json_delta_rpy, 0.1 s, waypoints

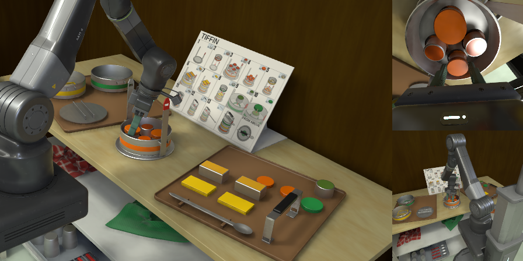R 470 84 821, -20 22 -95, -75 -66 0, 49. Base. Camera -431 -1011 1552, 65 60 -46, 71 -69 10

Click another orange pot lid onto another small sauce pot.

{"arm": {"position": {"x": -0.3, "y": 0.9, "z": -2.2}, "rotation": {"roll": -3.0, "pitch": -2.7, "yaw": 0.1}, "grip": 0.33}, "base": {"forward": -0.2, "left": 0.0, "turn_left": 0.0}}
